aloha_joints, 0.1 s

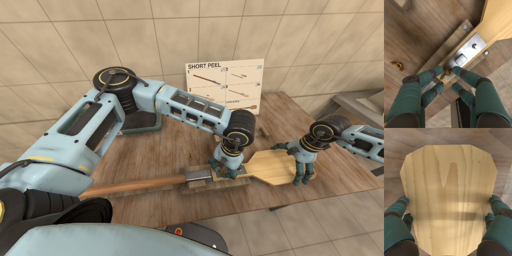R joints 105 57 -120 103 -86 72 18, 470 -279 861, 0 0 -100, -90 -43 0, 112, tips 19 -74 125, 19 77 124, -19 78 123, -19 -75 125. L joints 96 15 -98 110 -86 81 -16, 348 -26 909, 0 0 -100, -36 -93 0, 15, tips 19 15 131, 19 -16 131, -19 -16 131, -19 16 131. Torso joints 658. Base. Head 17 49. Camera 128 22 1356, 63 20 -75, 30 -96 0
[1.683, 0.253, -1.718, 1.915, -1.507, 1.421, -0.287, 0.14, 0.019, 0.015, 0.131, 0.019, -0.016, 0.131, -0.019, -0.016, 0.131, -0.019, 0.016, 0.131, 1.834, 1.002, -2.094, 1.798, -1.501, 1.248, 0.307, 1.00, 0.019, -0.074, 0.125, 0.019, 0.077, 0.124, -0.019, 0.078, 0.123, -0.019, -0.075, 0.125, 0.658, 0.000, 0.000, 0.000, 0.301, 0.852]

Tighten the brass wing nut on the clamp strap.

[1.693, 0.252, -1.726, 1.916, -1.501, 1.411, 0.421, 0.14, 0.019, 0.015, 0.131, 0.019, -0.016, 0.131, -0.019, -0.016, 0.131, -0.019, 0.016, 0.131, 1.830, 1.004, -2.095, 1.798, -1.503, 1.241, 0.308, 1.00, 0.018, -0.042, 0.133, 0.019, 0.036, 0.134, -0.019, 0.034, 0.133, -0.019, -0.049, 0.132, 0.658, 0.000, 0.000, 0.000, 0.301, 0.852]
